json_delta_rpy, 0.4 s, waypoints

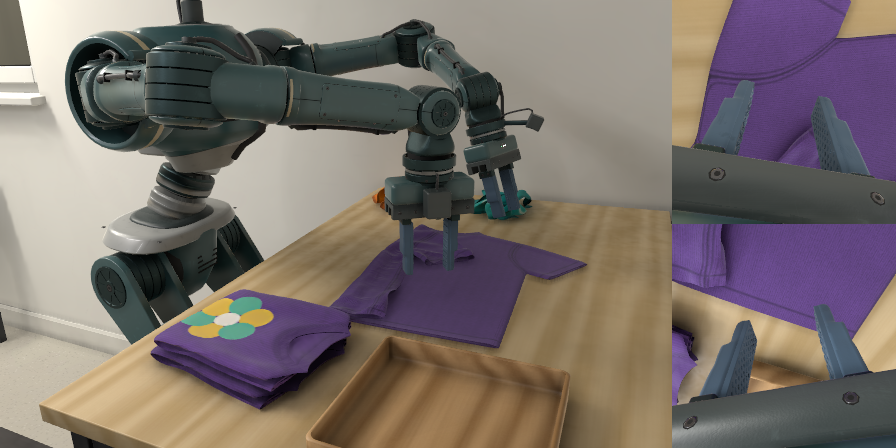R 527 -159 896, 0 1 -100, 81 58 0, 47. L 573 139 896, 30 -9 -95, -27 -96 1, 47. Base. Camera 760 -880 1203, -44 84 -31, 89 45 -4

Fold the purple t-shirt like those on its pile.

{"right": {"position": {"x": 41.3, "y": -9.8, "z": -8.0}, "rotation": {"roll": 0.0, "pitch": -0.3, "yaw": -14.2}, "grip": 0.37}, "left": {"position": {"x": 53.5, "y": 1.3, "z": -8.3}, "rotation": {"roll": -0.8, "pitch": -4.3, "yaw": -5.5}, "grip": 0.37}, "base": {"forward": -0.1, "left": 0.0, "turn_left": 0.0}}
